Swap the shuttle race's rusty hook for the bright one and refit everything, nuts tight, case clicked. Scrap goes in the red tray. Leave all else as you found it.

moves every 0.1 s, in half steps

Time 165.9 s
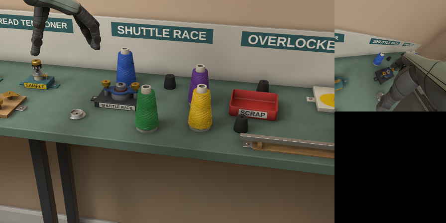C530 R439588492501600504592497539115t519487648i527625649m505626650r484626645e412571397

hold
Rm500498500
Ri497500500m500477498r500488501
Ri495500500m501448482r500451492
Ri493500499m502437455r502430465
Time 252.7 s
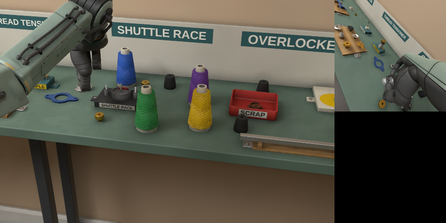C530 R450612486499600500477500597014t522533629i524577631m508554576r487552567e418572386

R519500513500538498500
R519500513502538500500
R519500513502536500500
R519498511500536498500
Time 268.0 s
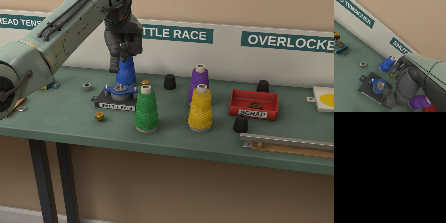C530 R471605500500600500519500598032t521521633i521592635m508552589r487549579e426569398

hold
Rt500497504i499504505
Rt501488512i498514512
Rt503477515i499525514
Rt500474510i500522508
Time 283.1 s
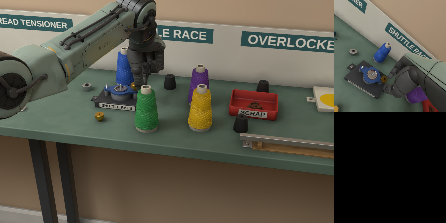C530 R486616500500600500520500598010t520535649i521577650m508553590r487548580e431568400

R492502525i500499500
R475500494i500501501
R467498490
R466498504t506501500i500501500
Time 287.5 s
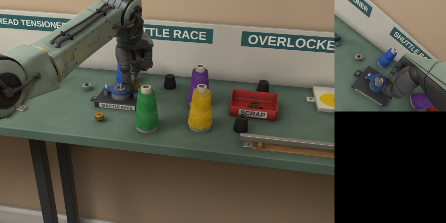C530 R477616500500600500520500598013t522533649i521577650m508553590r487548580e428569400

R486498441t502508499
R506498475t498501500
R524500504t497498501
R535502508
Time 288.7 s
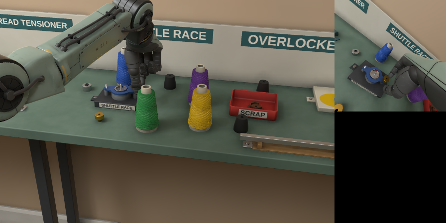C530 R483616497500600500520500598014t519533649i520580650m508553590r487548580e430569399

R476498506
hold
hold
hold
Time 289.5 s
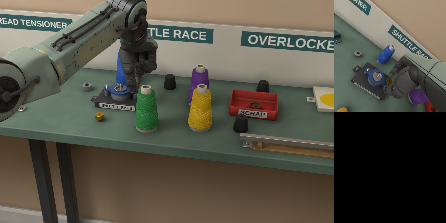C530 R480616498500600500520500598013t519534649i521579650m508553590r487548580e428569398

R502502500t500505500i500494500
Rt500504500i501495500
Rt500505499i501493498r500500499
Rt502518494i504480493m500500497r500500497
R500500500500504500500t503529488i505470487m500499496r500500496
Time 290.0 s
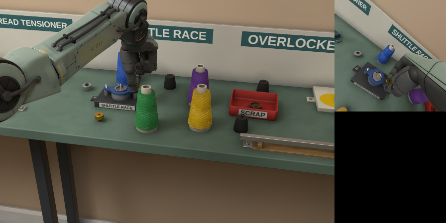C530 R481616498500600500520500598006t519538648i522574650m508553589r487548579e429569398

R500500500500524500500t503526490i504473489r500500496
R498498500500546500500t503526491i501473489m500500496r500500497
R498498500500556500500t506527490i501472488m500500496r500500497
R502498498500558498500t506526490i505473489m500500496r500500497
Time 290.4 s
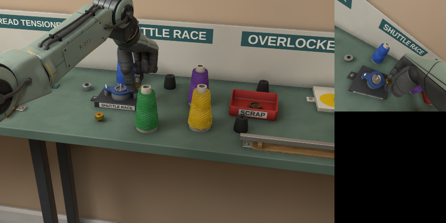C530 R480616498500600500542500591004t518539648i521573650m508552584r487548575e425570397

R502498498500558498500t506524492i505476491m500500496r500501497
R500498500500558500500t505521493i504479492m500500496r500501497
R500498500500558500500t504520494i502479493m500500496r500501497
R500498500498560498500t505519494i501480493m500501497r500501497
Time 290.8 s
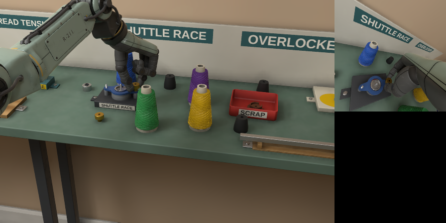C530 R481616498500600501581500559005t519539648i522573650m508552578r487550570e422570399

R500500500498560498500t505518494i502481493m500501498
R500498500500542500500t504517495i502483494m500502498r500502498
R500498500500516500500t505516496i501484495
Rt505516495
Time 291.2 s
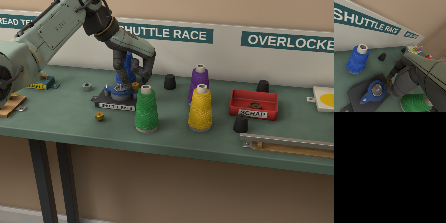C530 R481616498500600500595500532006t518538648i522573650m508554576r487552567e422568404

Ri502485495
Rt505513496i502488496
Rt502505499i501495499
Rt500499500i499500500
hold
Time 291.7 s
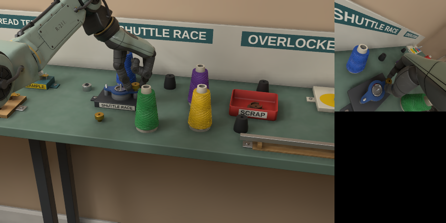C530 R481616498500600500595500532009t518536649i521574651m508554575r487552567e422568404

Rt500499500i500501500
hold
Rt500498500i500502499
Rt500495500i499505499m500500502r500499502
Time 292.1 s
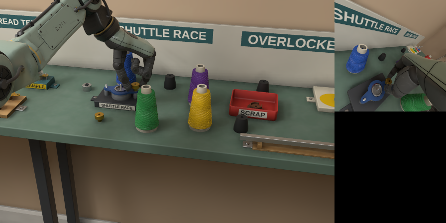C530 R481616498500600500595500532011t518535649i521576650m508554575r487552567e422568404

Rt501496500i499506499m500500505r500497507
Rt501499500i499503500m500498509r500497508
R500500500500498500500m500499505r500498508
R500500500500478500500m500500503r500500505
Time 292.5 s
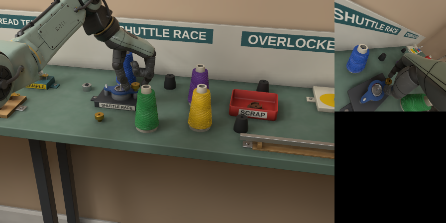C530 R481616498500600500595500532015t519532649i520581650m508553583r487548576e422568404

R500500500500454500500m499500503r500500504
R500500498500442500500
R500500498500440500500m500500503
R500498500502442502500m500500503
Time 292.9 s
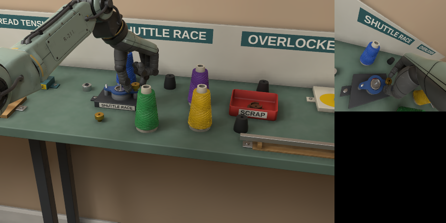C530 R481616498500600499570500571015t519533649i520580650m508553586r487548579e423570398

R500500500502444502500
R502500500502444500500m500500502
R502500500500442500500m500500502
R500500500500442500500
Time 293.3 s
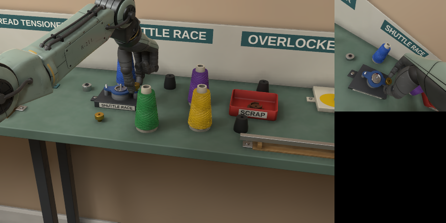C530 R481616498501600500533500594015t519533649i520580650m508552589r487548580e426570397

R500500500500458502500
R500500500500482502500
R500500500500496500500
hold
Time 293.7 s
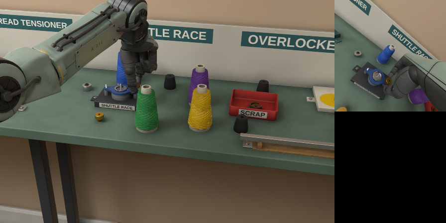C530 R481616498500600500520500598015t519533649i520580650m508552589r487548580e429569398

Rt500504500i500497500
Rt500505500i500496500
Ri500495500
Rt500504500i500495500
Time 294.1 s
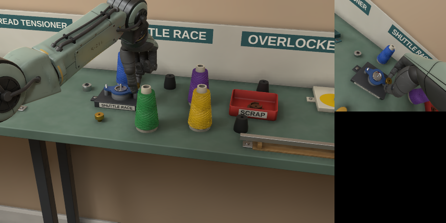C530 R481616498500600500520500598008t519537649i521576650m508552590r487548580e428569398

Rt501500500i500499500
Rt502518494i503482494m500500498r500500498
Rt504534486i506467485m500499496r500500496
Rt505538483i507463482
R500498500500516500500m500500496r500500496
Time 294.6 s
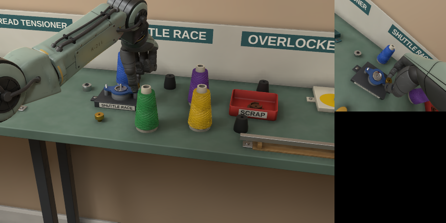C530 R481616498500600500522500598003t518540648i523573649m508552586r487548576e428569398

R500498500500540500500m500500496r500500497
R500498500500554500500t507535485i505466484m500500496r500500497
R498498500500558500500t508532487i505469486m500500496r500501497
R500498500500558500500t509529489i504471488m500500496r500501497
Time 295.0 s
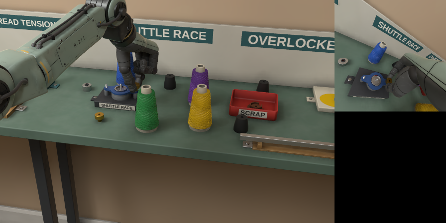C530 R480616498500600500558500581003t515540647i521573649m508552581r487549572e424570397

R502498500500556498500t509527490i504474490m500500496r500501497
R502498500500556498500t511524491i504477491m500501497r500501497
R500500498500560500500t511523492i502479492m500501498
R500500498498562500500t512521493i503481493m500502498r500501498
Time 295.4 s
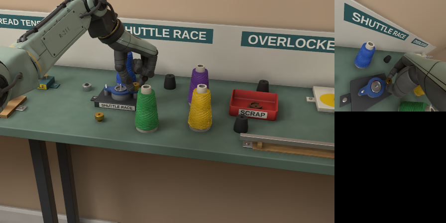C530 R481616498500600501588500548004t514540648i521573649m508553577r487550568e422570400

R500498500498550500500r500502499
R500498500500526500500i503481493
Rt510522493i503481493
Rt510524492i503479492
Rt510525491i504477491
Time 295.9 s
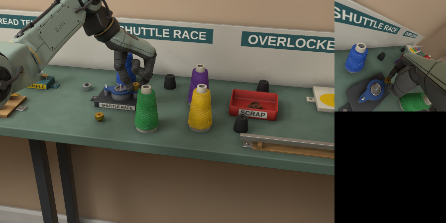C530 R481616497500600500595500532004t517540648i521572649m508554576r487552567e422569403

Rt507517495i503485495
Rt502504499i501496499
Rt500499500i500501500
hold
Rt501500500i499501500
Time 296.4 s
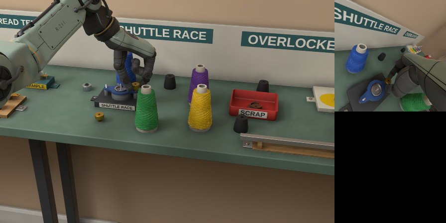C530 R481616497500600500595500532007t515538648i521575650m508554576r487552567e422569404

Rt502500500
R498500502500500500500t502497500i500503500
Rt503493500i499507500m500499505r500498504
Rt503492500i499507500r500497508
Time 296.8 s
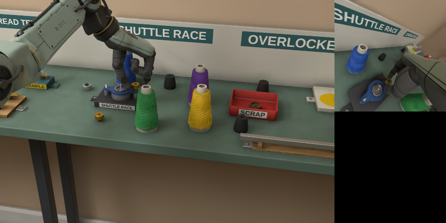C530 R481616498500600500595500532014t518533648i520580650m508553578r487551570e422568404

Rt502496500i499504500m500499509r500497508
R500496500m500500505r500499506
R500486500i500499500m500501505r500499504
R500476498m500500503r500500503
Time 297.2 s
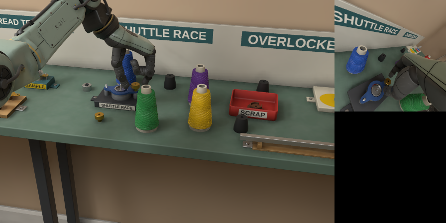C530 R481614498500600500595500532018t519530648i520582650m508553586r487548578e422568404

R498470496500496500500m500500503r500500502
R495470492500490500500m500500502
R491476489500484500500m499500502
R487486483500476500500
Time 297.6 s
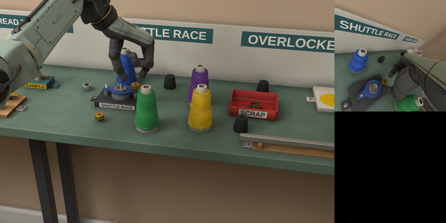C530 R479608496501600500591499541018t519530648i520582650m508553588r487549579e422569402

R482496475500468500500m500500502
R478498472500464502500m500500501
R478500472500464500500
R478500472500464500500
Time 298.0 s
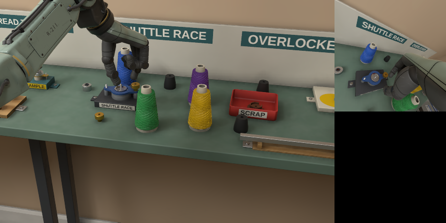C530 R474608490501600500577499564018t519530648i520582650m508553589r487549579e419571392

R478500472500462500500
R478500472500462502500
R478500472500464502500
R478500472500464500500
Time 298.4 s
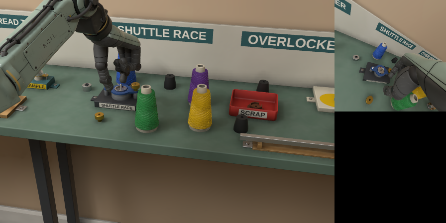C530 R469608483500600500555500583018t519530648i520582650m508553589r487549579e416573384

R480502471500462500500
R480502473500464500500
R480506473500466502500
R482512477498470502500
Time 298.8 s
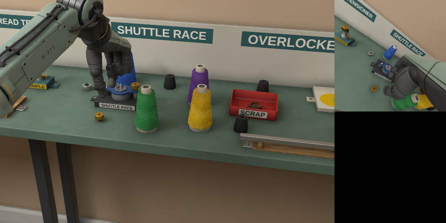C530 R465609477500600501530499595018t519530648i520582650m508553589r487549579e413573378

R487524481498476500500
R489532487500484500500
R493530492500492502500
R498522498
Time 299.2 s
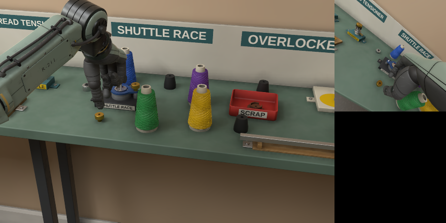C530 R463615475500600500520500598018t519530648i520582650m508553589r487549579e412573376

R500512500
R500504500
hold
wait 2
R494504500
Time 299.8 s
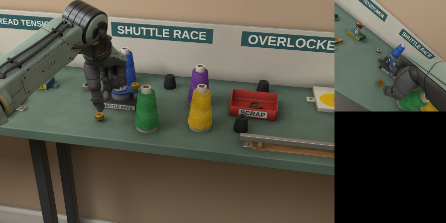C530 R463616475500600500520500598018t519530648i520582650m508553589r487549579e411573376

R488512503500498500500
R484522503
R486528501
R492530501
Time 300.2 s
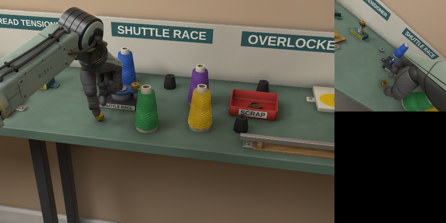C530 R460620475500600500519500598018t519530648i520582650m508553589r487549579e411573374

R496526502
R498524500
R500522500
hold
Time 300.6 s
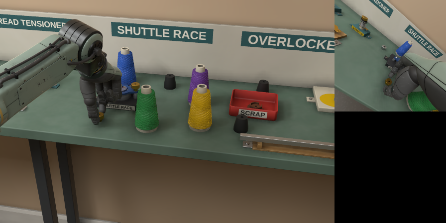C530 R459626475500600500519500598018t519530648i520582650m508553589r487549579e410573374

hold
R500500500500500498500
Rt500502500i500498500
Rt500503500i500496500
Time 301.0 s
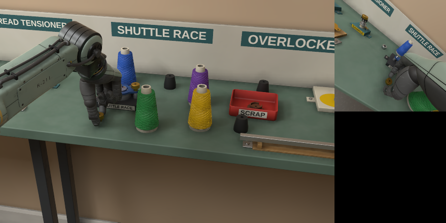C530 R459626475501600500519500598017t519531648i520581650m508553589r487549579e410573373

hold
Rt500503500i500496500
Ri500496500
Rt500502500i500496500
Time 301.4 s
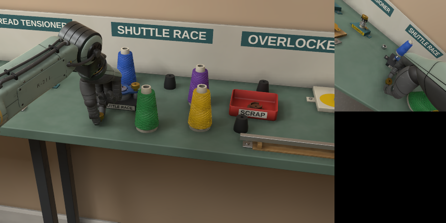C530 R459626475501600500519500598011t519534648i521577650m508553589r487549579e410573373

Rt500503500i500496500
Ri500496500
Rt500503501i500499500
Rt501502500i501496499
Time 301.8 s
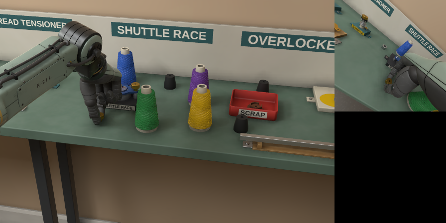C530 R459626475501600500519500598008t519536649i521574650m508553589r487549579e410573373

Rt501507498i502491497m500500496r500500497
Rt501511496i502487496
Ri502489497m500500496r500500496
Rt501512497i501488497m500500496r500500497
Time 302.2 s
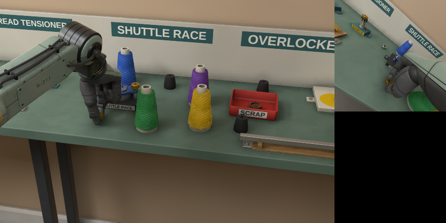C530 R459626475501600500519500598006t520537648i522572650m508553585r487549575e410573373

Rm500500496r500500497
Rm500500496r500500497
Rm500500496r500501497
R500494500r500501497
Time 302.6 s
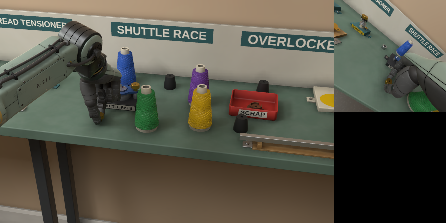C530 R459626475501600500519500598006t519537648i521572650m508553580r487549572e410573373

R500484500m500500497r500501497
R500470500m500500497r500501497
R500456502
R501450514
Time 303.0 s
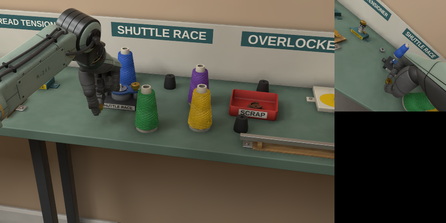C530 R459619476501600500520500598006t519537648i521572650m508553577r487550568e410573374

R502450534m500501499r500501499
R506462558
R506478580
R504490586
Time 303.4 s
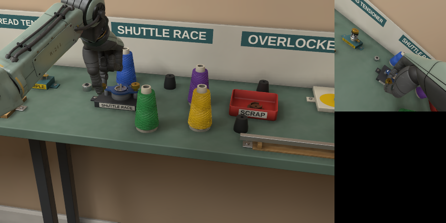C530 R460612490501600500519500598007t519537648i521572650m508554576r487551567e417573384

R504496578
R502498558
R503500536
R501500518
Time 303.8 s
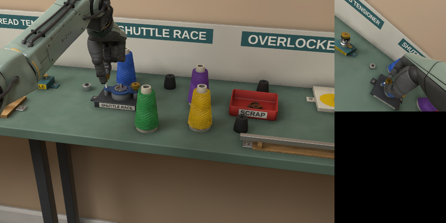C530 R461611502500600499519501598007t519537648i521572650m508554576r487551567e422571395

hold
hold
R500500500
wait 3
R500502500
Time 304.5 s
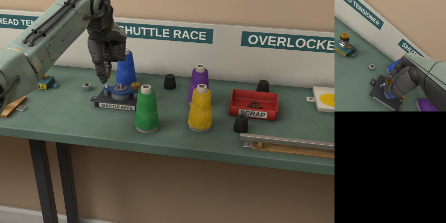C530 R461611502501600500519500598007t519537648i521572650m508554576r487551567e422570396

R502506502
R502512502
R500518500
R500518500
